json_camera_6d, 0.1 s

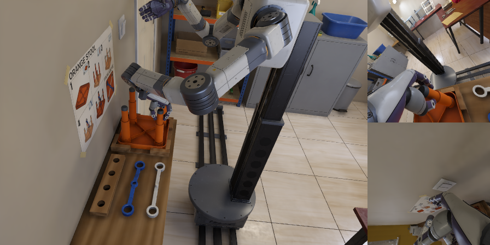R -126 -494 1073, -1 51 -86, -94 28 18, 96, tips 15 -12 123, 21 106 124, 4 106 125, -13 107 122, -28 104 102. L -101 -23 1075, -10 78 62, -96 9 -27, 22, tips 15 -28 124, 24 -65 125, 6 -65 125, -10 -43 56, -22 -41 51. Base. Camera 839, 10 -78 -62
{"right": {"position": [-0.126, -0.494, 1.073], "rotation": [-0.337, -0.814, -0.473, -0.941, 0.284, 0.183], "gripper": 0.096, "thumb": [0.015, -0.012, 0.123], "index": [0.021, 0.106, 0.124], "middle": [0.004, 0.106, 0.125], "ring": [-0.013, 0.107, 0.122], "little": [-0.028, 0.104, 0.102]}, "left": {"position": [-0.101, -0.023, 1.075], "rotation": [0.267, 0.621, -0.737, -0.958, 0.090, -0.271], "gripper": 0.022, "thumb": [0.015, -0.028, 0.124], "index": [0.024, -0.065, 0.125], "middle": [0.006, -0.065, 0.125], "ring": [-0.010, -0.043, 0.056], "little": [-0.022, -0.041, 0.051]}, "base": [0.000, 0.000, 0.000]}

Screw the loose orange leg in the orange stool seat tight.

{"right": {"position": [-0.126, -0.493, 1.072], "rotation": [-0.337, -0.814, -0.474, -0.941, 0.283, 0.183], "gripper": 0.096, "thumb": [0.015, -0.012, 0.123], "index": [0.021, 0.106, 0.124], "middle": [0.004, 0.106, 0.125], "ring": [-0.013, 0.107, 0.122], "little": [-0.028, 0.104, 0.102]}, "left": {"position": [-0.101, -0.022, 1.075], "rotation": [0.686, 0.506, -0.523, -0.721, 0.372, -0.585], "gripper": 0.031, "thumb": [0.016, -0.023, 0.124], "index": [0.024, -0.071, 0.125], "middle": [0.006, -0.071, 0.125], "ring": [-0.010, -0.042, 0.057], "little": [-0.021, -0.041, 0.051]}, "base": [0.000, 0.000, 0.000]}
